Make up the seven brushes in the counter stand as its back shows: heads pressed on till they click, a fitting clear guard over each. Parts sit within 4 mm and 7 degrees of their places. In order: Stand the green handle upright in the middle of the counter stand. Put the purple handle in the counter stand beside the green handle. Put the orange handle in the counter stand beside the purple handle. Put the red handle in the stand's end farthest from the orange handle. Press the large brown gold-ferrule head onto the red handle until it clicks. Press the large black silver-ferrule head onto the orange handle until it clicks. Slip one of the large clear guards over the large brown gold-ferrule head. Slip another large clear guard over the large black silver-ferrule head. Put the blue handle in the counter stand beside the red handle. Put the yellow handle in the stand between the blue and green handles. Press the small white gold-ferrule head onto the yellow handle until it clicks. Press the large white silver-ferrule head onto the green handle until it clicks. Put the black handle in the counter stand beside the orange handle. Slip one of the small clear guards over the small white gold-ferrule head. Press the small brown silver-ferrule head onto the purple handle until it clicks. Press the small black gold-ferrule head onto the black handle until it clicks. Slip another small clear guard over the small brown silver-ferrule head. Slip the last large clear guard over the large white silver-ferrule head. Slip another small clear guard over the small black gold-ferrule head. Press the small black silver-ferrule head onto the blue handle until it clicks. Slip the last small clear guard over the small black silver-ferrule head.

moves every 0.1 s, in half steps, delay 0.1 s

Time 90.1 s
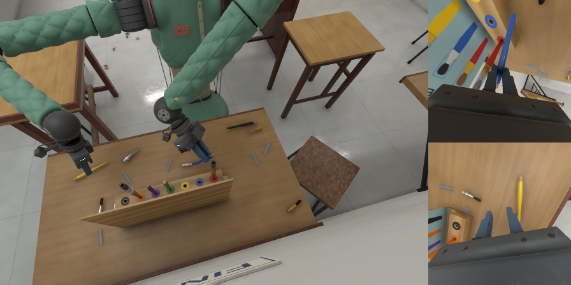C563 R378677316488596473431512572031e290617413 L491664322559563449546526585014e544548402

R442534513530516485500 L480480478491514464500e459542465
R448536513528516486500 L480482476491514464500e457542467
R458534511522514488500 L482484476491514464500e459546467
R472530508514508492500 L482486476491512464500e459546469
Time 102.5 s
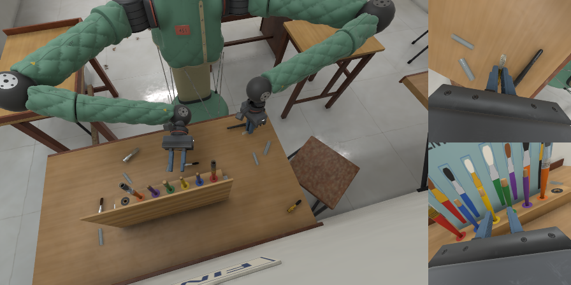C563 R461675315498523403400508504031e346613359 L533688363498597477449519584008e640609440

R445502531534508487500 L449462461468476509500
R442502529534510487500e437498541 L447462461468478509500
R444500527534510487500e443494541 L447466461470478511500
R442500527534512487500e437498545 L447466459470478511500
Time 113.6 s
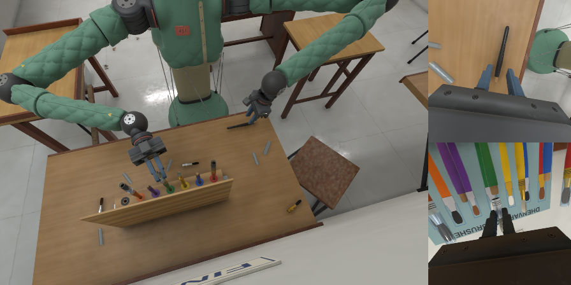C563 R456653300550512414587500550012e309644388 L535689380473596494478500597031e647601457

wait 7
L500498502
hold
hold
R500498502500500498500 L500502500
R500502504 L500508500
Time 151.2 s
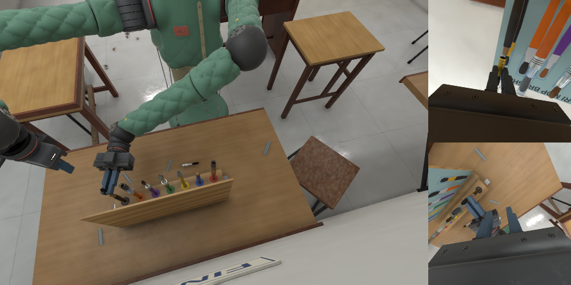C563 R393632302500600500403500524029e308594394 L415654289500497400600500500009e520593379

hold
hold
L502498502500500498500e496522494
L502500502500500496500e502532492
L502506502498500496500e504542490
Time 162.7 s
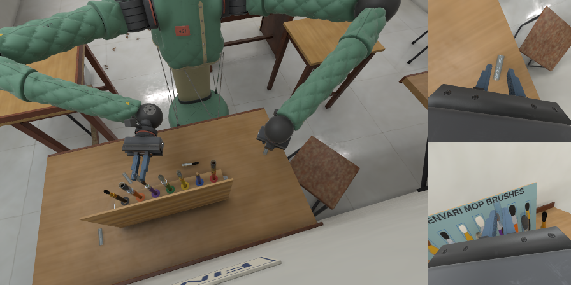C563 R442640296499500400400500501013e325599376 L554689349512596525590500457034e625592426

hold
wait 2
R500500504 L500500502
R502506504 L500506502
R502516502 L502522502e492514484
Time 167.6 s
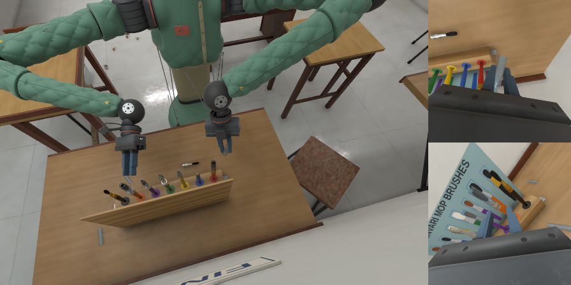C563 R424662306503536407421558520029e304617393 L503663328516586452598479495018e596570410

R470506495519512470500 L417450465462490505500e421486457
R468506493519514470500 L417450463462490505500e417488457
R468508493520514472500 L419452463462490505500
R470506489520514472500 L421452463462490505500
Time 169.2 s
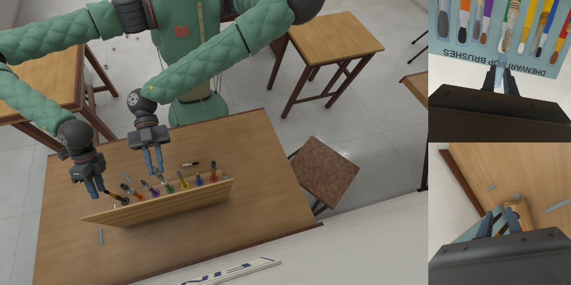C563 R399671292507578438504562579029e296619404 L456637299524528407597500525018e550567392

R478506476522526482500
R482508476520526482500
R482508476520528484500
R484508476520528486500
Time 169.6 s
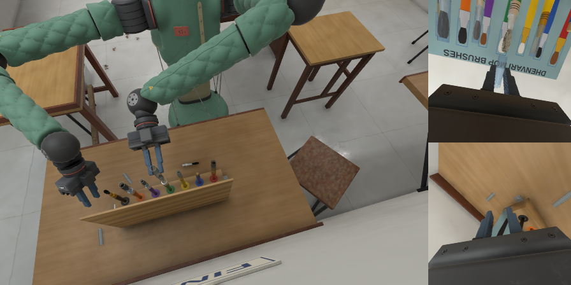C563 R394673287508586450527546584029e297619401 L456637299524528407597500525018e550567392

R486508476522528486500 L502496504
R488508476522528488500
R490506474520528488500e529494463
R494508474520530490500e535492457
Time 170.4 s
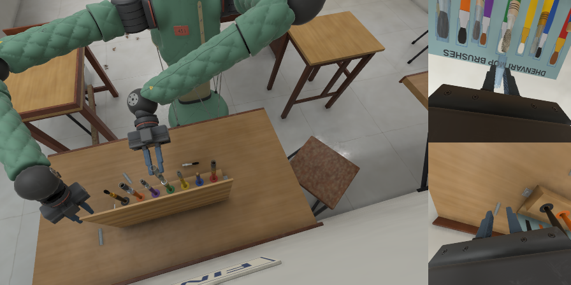C563 R389679275509597476568512573029e307617389 L456637299524528407597500525018e550567392

R502508478522532496500
R508508478522532496500
R510510476522532496500e553502451
R516514474520530498500e559498449
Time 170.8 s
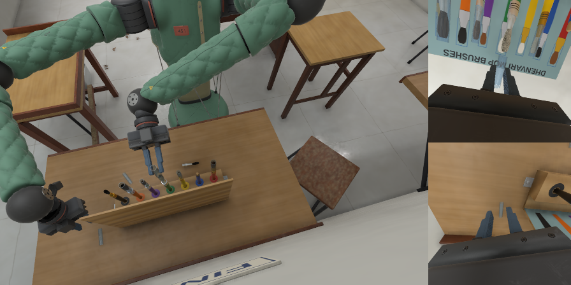C563 R390682269510599491585496553029e317617379 L456637299524528407597500525018e550567392

R522516472518528500500e565506445
R524520474514522500500
R520522478510514500500
R512516488506508500500
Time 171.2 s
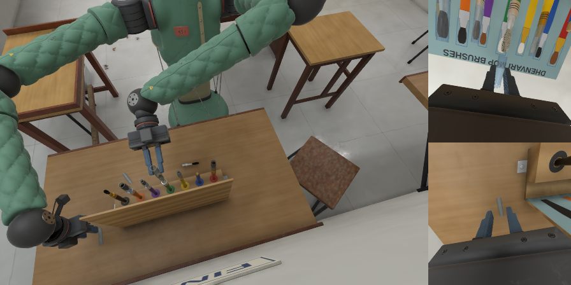C563 R393686263510599501593490536029e325617373 L456637299524528407597500525018e550567392

R506508498
hold
hold
hold
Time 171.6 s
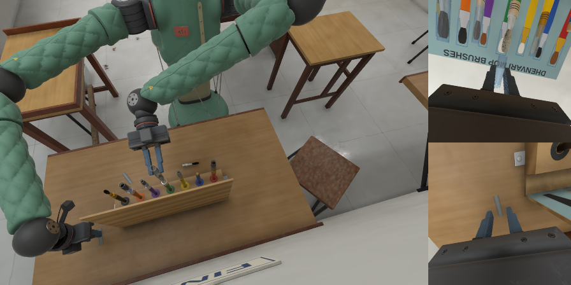C563 R394689261510599504594489533029e328619370 L456637300524528407597500525018e550567392

hold
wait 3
R502498502 L500500504
R502504502 L502508502
R502522502 L502520502
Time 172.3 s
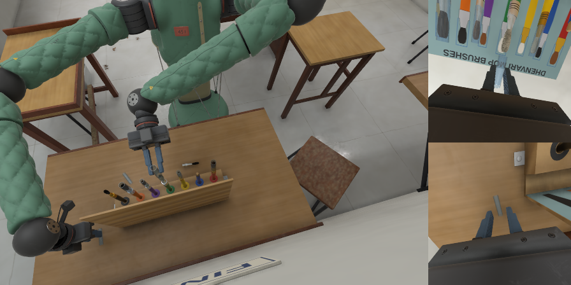C563 R395689261510599504594489533029e328619370 L456637300524528407597500525018e550567392

R502536502 L502530502
R502540502 L500542502
R502534502 L502548502
R502520504e518514486 L502550504
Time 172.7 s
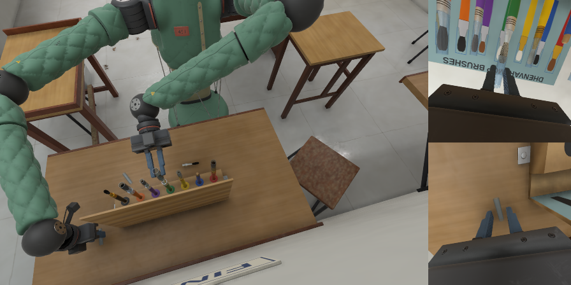C563 R395696261510599504594489533029e328622370 L456644299524528407597500525018e549571390

R502506504e516504490 L502542504
R502498504e516504490 L500528504
Re516510490 L502514504
L502500502
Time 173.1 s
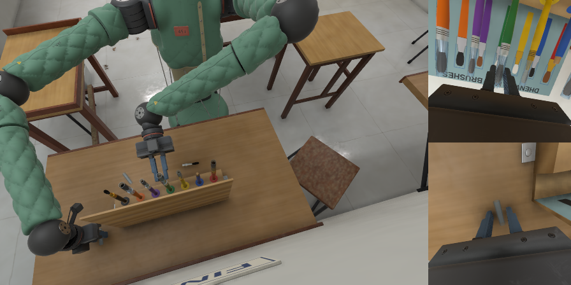C563 R395699261510599503594489533029e329622369 L456654299524528407597500525018e548577387

R502498504500500500500
R502498502500500500482
hold
hold
hold
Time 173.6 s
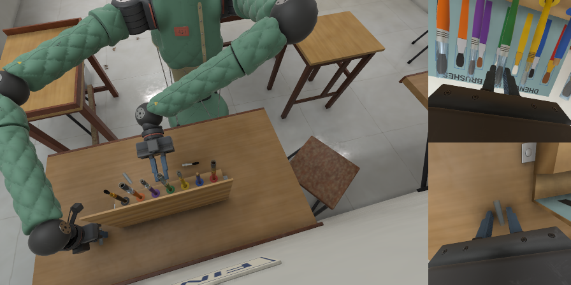C563 R395699261510599503594490533028e329622369 L456654300524527407597500525018e548577387

hold
hold
L502496502
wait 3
L502496504500500500516
hold
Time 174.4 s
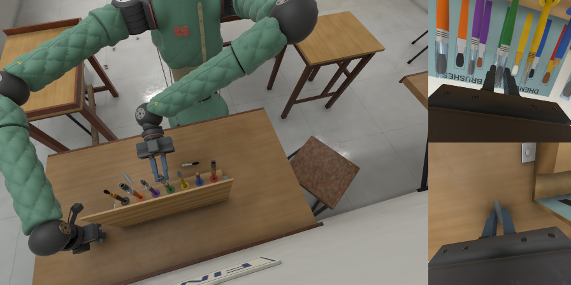C563 R395699261510599504594489533013e329622369 L456654299524528407597500525018e548577387

hold
hold
L500498504
R500492504
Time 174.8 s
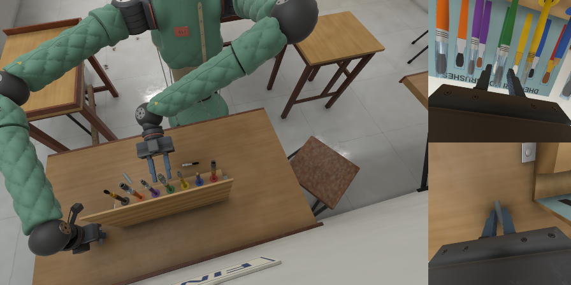C563 R395699261510599503594489533013e329622369 L456654300524528407597500525034e548577387

R500484504498500500500 L498500512
R496468504492500498500 L496500526500498502500
R492454506484500496500 L495500538502496508500
R484442512476502494500 L497504540508496516500
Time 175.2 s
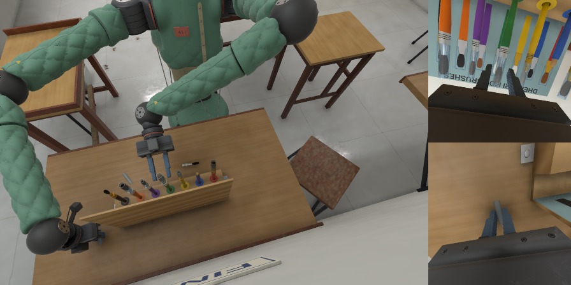C563 R395697261510599501594490533013e327621371 L455654302525528407597500526034e548577387

R484436514470504493500 L501510538512494524493
R486436518466504491500e447494547 L507514532514490528500
R492442522466502491500e449496549 L510516526517488530500
R496438526464502491500e449502551 L510516524519488532500
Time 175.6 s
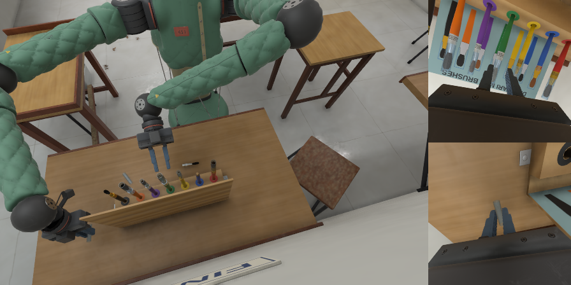C563 R391683264516596477594492533013e311618385 L455657310524541412594515532027e555583386

R501440530464504491500e451506553 L510516524519486532500
R505438532464504491500 L510514524517484530500
R509440534466502491500 L512514522517484530500
R515442536466502491500 L512514520519484530500
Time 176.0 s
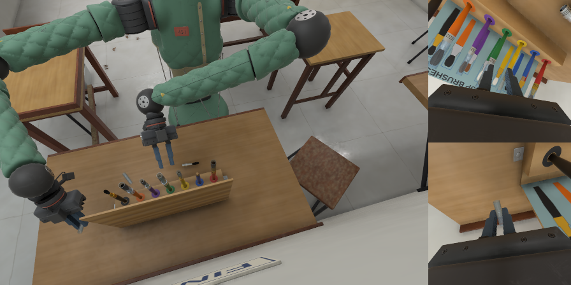C563 R391672269520587455594495533013e302619395 L457661314522555419586529543027e562589386

R517444536464504491500 L514516518518482528500
R521446536464504491500 L514514518518480526500e520540496
R523446538464502491500 L514514518518480526500e518542496
R525448538466502491500 L514514518518480524500e522540498
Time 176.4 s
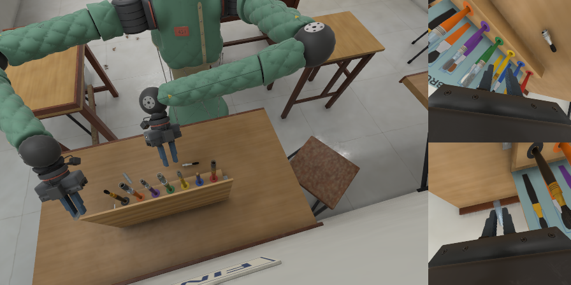C563 R395660277525568431595497531013e293622408 L460664318518571432570539560027e570598386

R527452536464504491500 L514516516518478524500
R529454534464504491500 L514516514518478524500
R531458531464504491500 L516518516518476524500
R533460529464504491500 L516516516518476522500
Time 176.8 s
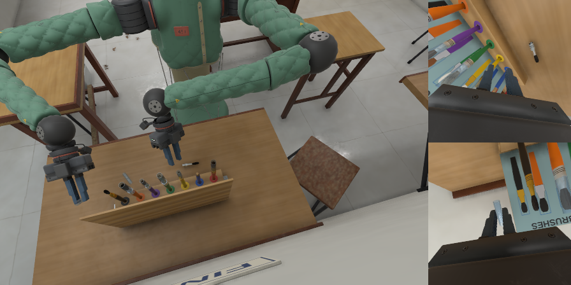C563 R399651284527549417595498530013e290624413 L462668321515581444554541574027e574604386

R536462527464502491500 L514518516520476520500
R534464523464502493500 L514518514520476518500
R536468519464504493500 L514520514520474518500
R540472513464504491500e517510470 L514520514522472518500
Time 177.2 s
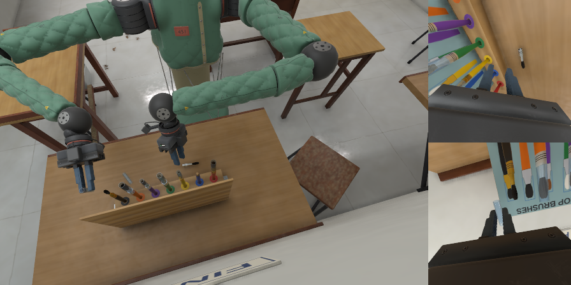C563 R406644289527524407596500528013e289627414 L465672323511590459534536587027e579612387

R538480505470502493500 L514522514522474516500
R532488499478502494500 L514524514520474514500
R520494496486502496500 L512524516520472512500
R512496496 L510526516522472512500e500536498
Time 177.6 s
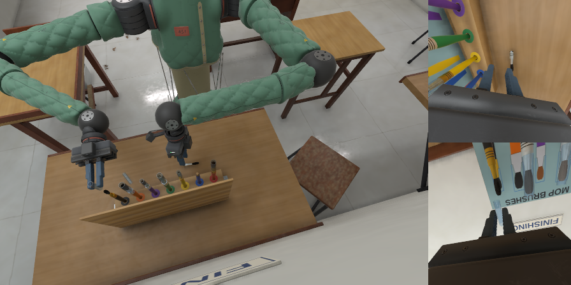C563 R414640290526503403597500526013e292629409 L468678326507597476511524597027e582621387

L510526516522472512500
L510526516522474510500
L510528514518476508500
L506528510514484504500
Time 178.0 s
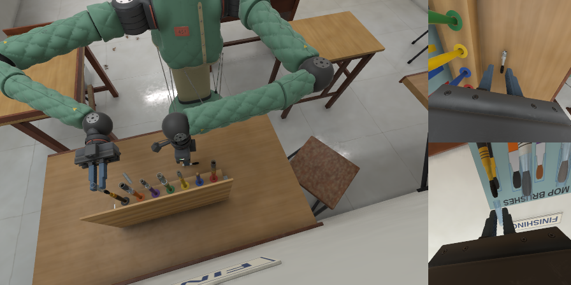C563 R415640289525500403597500525013e293629407 L470684329502600493490507599027e583628387

L504522506508490502500
L502510504
L502502504
hold
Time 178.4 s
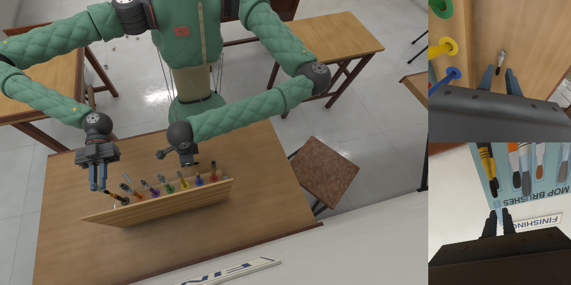C563 R415640289525500403597500525013e293629407 L471689330500600500481500598027e584632388

hold
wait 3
R502500502 L500500502
R502504504 L500506502
R502514504 L502522502
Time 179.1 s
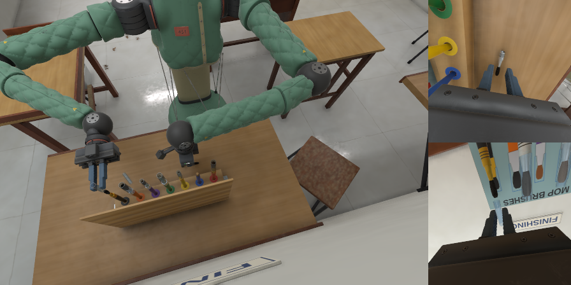C563 R415640289525500403597500525013e293630407 L471689330500600500481500598027e584632388

R504524504 L502536502
R504536502 L502540502
R502544502 L500534502
R500542502 L500518502e490514496
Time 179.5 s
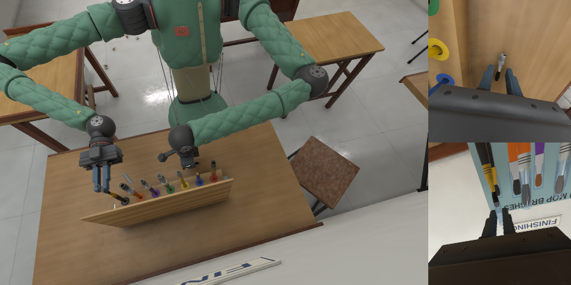C563 R415646290525500403597500525013e293631406 L471697330500600500481500598027e584636388

R500536504 L500506502e492504496
R502522504e508504488
R502510502500500502500
R502502502500500502497
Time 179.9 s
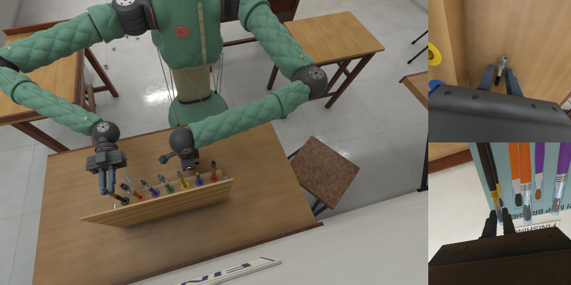C563 R415654290525500403597500525013e294634406 L471700330500600500481500598027e583637388

L502500502
hold
L500498502500500500473
hold
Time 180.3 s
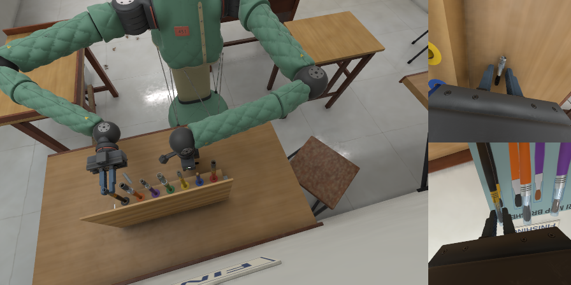C563 R415654290525499403597500525013e294633405 L471700330500600500481500598027e583637388

hold
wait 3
R502496502500500500500
hold
hold
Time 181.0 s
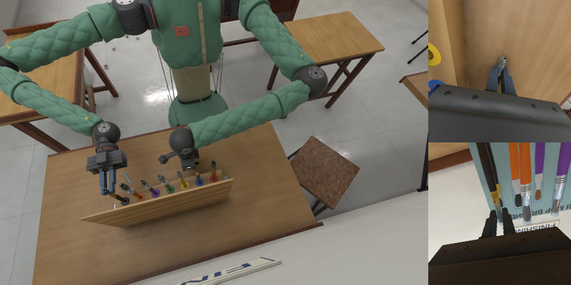C563 R415655290525499403597500525013e294633405 L471700330500600500481500598009e583637388

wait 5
R502496502500500500516
hold
hold
hold
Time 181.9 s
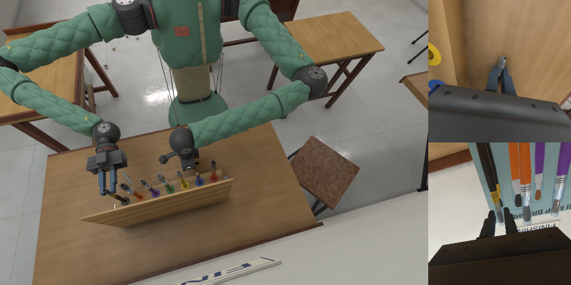C563 R415655289525499403597500525029e294633405 L471700330500600500481500598009e583637388

R500496504 L502496502
R500498506 L502494502
R498500510502500502500 L502488502
R494502524504500502500 L502476500496504496500
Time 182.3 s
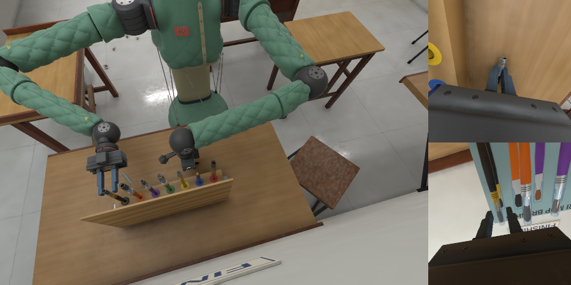C563 R415655290525499403597500525029e294633406 L471699330500600500481500598009e583637388

R493502536506500504500 L504464498492508490500
R491506542514500510500 L506456496488514484500
R491512538524500516500 L510454492484518478500
R495516534530498519500 L510456490480522474500
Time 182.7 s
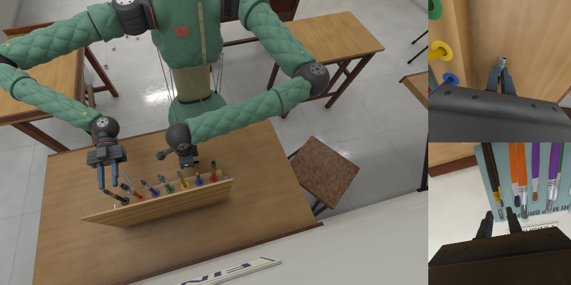C563 R413657297525509404597503525029e290632411 L472692329508599493489508599009e581628386

R494518528532496519500 L510458490480522474500
R496518524534496519500 L510460490482520472500
R496518522534496519500 L510460490482520472500e466446491
R498518520534496521500 L510462490482520472500e466444493
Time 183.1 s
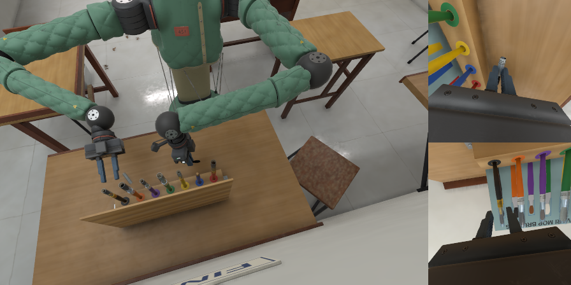C563 R412661302524531408595510529029e289630413 L474685326523595478505521598009e578619385

R498518520534494521500 L510462492482520474500
R498518518534494519500e514478480 L508462492484520472500
R496518518534494519500 L508462492483520470500
R496516516534494517500 L508464492483518470500
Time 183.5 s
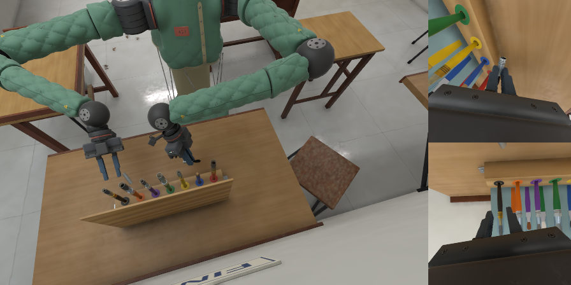C563 R411665305521557420592516536029e290626412 L475677324537585462525531592009e573607385

R498518514534492517500 L508464490483518470500
R500520514534492517500 L508466490483518470500
R498520514534492517500 L508468490483518470500
R498520514536490517500 L508468490483518470500
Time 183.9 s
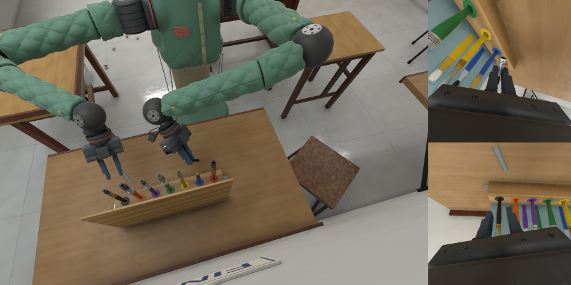C563 R410670308516577438588518545029e293622407 L477670321548570447544533583009e567596385

R498522514536490515500 L506468490485518468500
R498526514534490515500 L508470488485516468500e460458501
R498528516534488515500 L508470488483516468500
R498528516534488513500 L508470488485516468500
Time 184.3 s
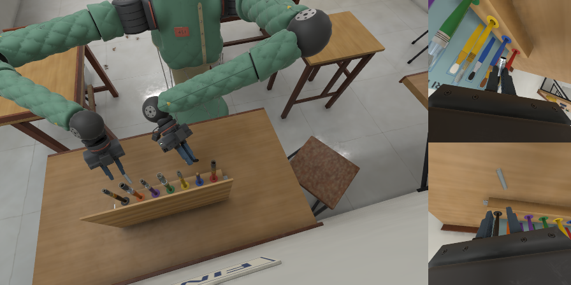C563 R409676311510592461582514556029e298620400 L478664318554551433562530573009e560586387

R498530516536490511500 L510472488485514468500
R498532516536490511500 L508472486485514468500
R498532514532490511500e531498461 L508472484485514468500
R498532512524492508500e525498470 L510474484483512466500
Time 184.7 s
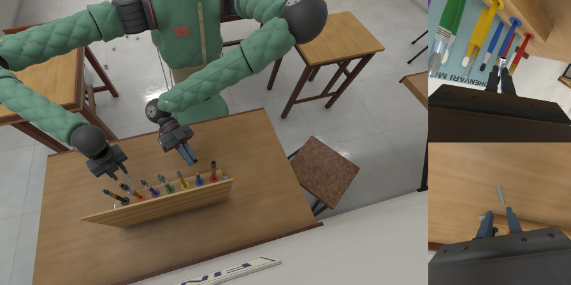C563 R409683313504599487576506565029e304619393 L480659315556530423575521562009e554577388

R498526510514496506500 L510474484483512466500
R500514506506498502500 L510476482485512468500
R502504504 L510480482487510470500
L512488482490506476500
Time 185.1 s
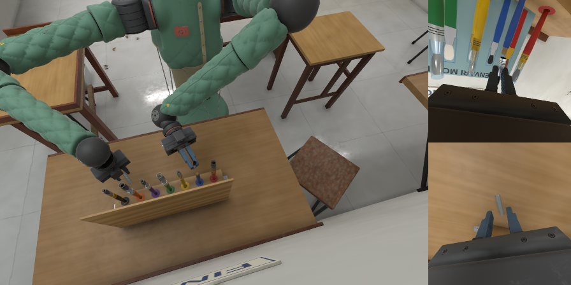C563 R408689315500600500573500568029e307618389 L481654311553508415584508553009e546570390

R502498502500500502500 L510496486494504486500
L508498492
R502496502 L506498496
hold
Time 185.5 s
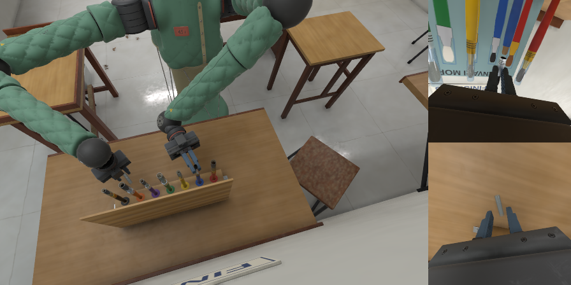C563 R408689315499600500573500569029e307618389 L483653307550497413587500550009e542568390

L500498504498500500500
hold
hold
hold
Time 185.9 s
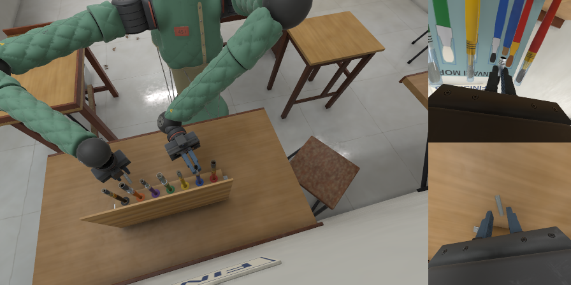C563 R408689315499600500573501568029e307618389 L483653307550496413587500550009e542569390

R502500502 L502498502
R502506504 L502502502502500498500
R500522504 L502506502
R500536502 L502510502
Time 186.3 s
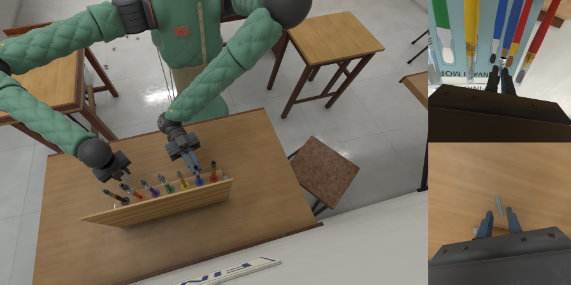C563 R408691315499600500573501568029e307619389 L483654307550497413587499550009e542569390

R500538502 L502508502e488514492
R502534502
R502520502 L500498504
R502506502
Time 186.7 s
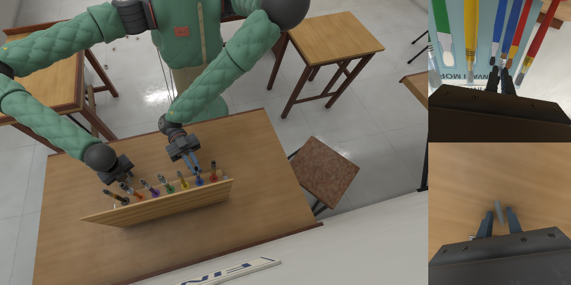C563 R408699315499600500573500568029e308622388 L483656307550497413587499550009e541569389

hold
hold
R500498502500500498482
hold
hold
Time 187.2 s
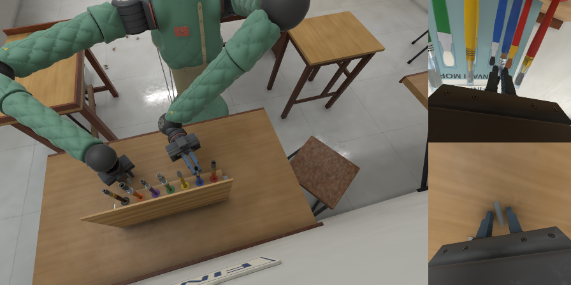C563 R408700315500600500573500569029e307622388 L483656307550497413587499550009e541570389

hold
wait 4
L502500502
L502502502
L502508502
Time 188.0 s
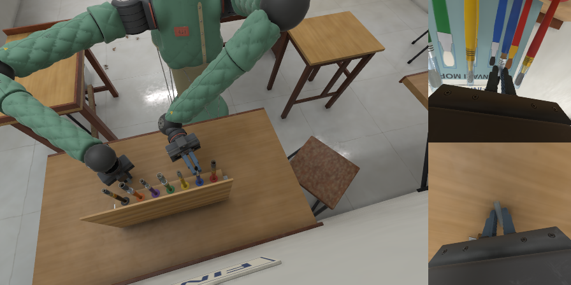C563 R408700315500600500573500568013e307622388 L483656307550497413587499550009e541570389

L500514504
L500518504
L502518502
L502516502
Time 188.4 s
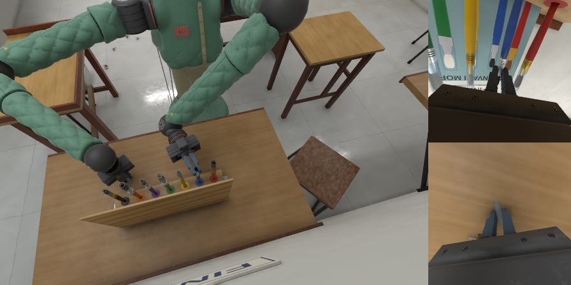C563 R408700315500600500573500568013e307622388 L483658307550496413587499550009e540572388

L502514502
hold
hold
hold
